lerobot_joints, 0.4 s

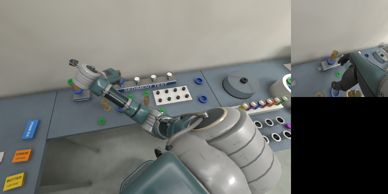R joints 26 6 -23 103 -28 -115 85, 552 -159 185, 21 2 -98, 25 -97 3, 63, tips 15 8 125, 24 86 126, 7 86 126, -10 40 66, -21 39 59. Torso joints 762. Base. Head -38 58. Camera 108 -45 709, 42 -33 -85, -62 -78 0
{"j1.pos": 26.2, "j2.pos": 6.0, "j3.pos": -23.1, "j4.pos": 103.2, "j5.pos": -27.6, "j6.pos": -115.3, "j7.pos": 84.6, "grip.pos": 65, "thumb_x.pos": 14.6, "thumb_y.pos": 8.2, "thumb_z.pos": 124.6, "index_x.pos": 23.6, "index_y.pos": 85.7, "index_z.pos": 125.5, "middle_x.pos": 6.9, "middle_y.pos": 85.9, "middle_z.pos": 125.7, "ring_x.pos": -10.0, "ring_y.pos": 40.2, "ring_z.pos": 66.1, "little_x.pos": -21.4, "little_y.pos": 39.0, "little_z.pos": 59.3, "t1.pos": 762.1, "forward.pos": 0.0, "left.pos": 0.0, "turn_left.pos": 0.0, "pan.pos": -38.3, "tilt.pos": 57.5}

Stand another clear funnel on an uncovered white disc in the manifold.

{"j1.pos": 25.6, "j2.pos": 3.6, "j3.pos": -29.0, "j4.pos": 97.3, "j5.pos": -24.0, "j6.pos": -112.0, "j7.pos": 77.2, "grip.pos": 66, "thumb_x.pos": 14.8, "thumb_y.pos": 8.1, "thumb_z.pos": 124.6, "index_x.pos": 24.3, "index_y.pos": 86.1, "index_z.pos": 125.5, "middle_x.pos": 6.8, "middle_y.pos": 86.3, "middle_z.pos": 125.7, "ring_x.pos": -9.6, "ring_y.pos": 40.2, "ring_z.pos": 66.1, "little_x.pos": -21.0, "little_y.pos": 39.1, "little_z.pos": 59.1, "t1.pos": 762.0, "forward.pos": 0.0, "left.pos": -0.1, "turn_left.pos": 0.0, "pan.pos": -38.3, "tilt.pos": 57.5}
